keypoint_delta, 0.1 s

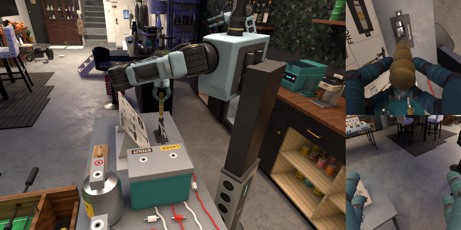R 251 97 1403, -90 35 25, 29 7 95, 112, tips 19 -66 131, 19 66 131, -19 66 131, -19 -66 131. L -43 468 1008, 0 100 0, 100 0 3, 21, tips 19 17 130, 19 -20 131, -19 -6 127, -19 6 127. Base. Camera 735, 2 49 87, 100 -4 0

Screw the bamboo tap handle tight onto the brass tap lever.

R500500500500500500500500500 L496499500485501494515501506t500487495i500521491m500509495r500491495 B500500500
